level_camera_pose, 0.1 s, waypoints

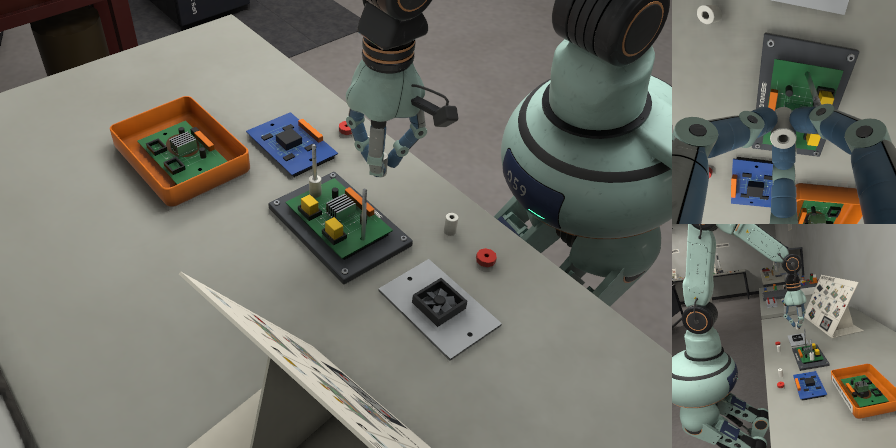R 56 585 710, -1 100 0, -96 -1 -28, 13, tips 0 -14 146, 12 7 146, -13 8 146. Base. Camera 732, 0 70 71, 100 0 0
R514646428499600500404499472013t500500500i500500500m500500500 B500500500

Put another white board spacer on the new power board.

R510644423499600500404499472000t500507497i490495495m509495495 B499500500
